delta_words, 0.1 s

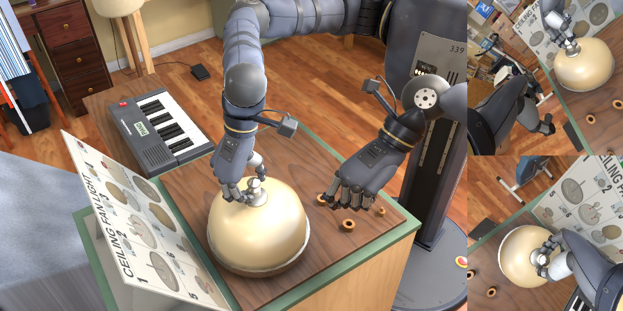R -18 601 563, 31 91 27, -68 41 -61, 31, tips 15 23 124, 24 69 125, 6 69 125, -10 42 57, -22 41 52. L 162 594 503, 0 100 0, 89 0 46, 32, tips 16 -14 108, 16 -79 109, 6 -44 74, -10 -40 66, -21 -39 60. Camera 778, -6 67 74, 100 9 0

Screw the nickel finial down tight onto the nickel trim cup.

R right 1 ccw 28 close 1t500500500i500501500m500500500r500501502l500501501 L right 0 open 1t500500500i500500500m500500500r500500500l501500499
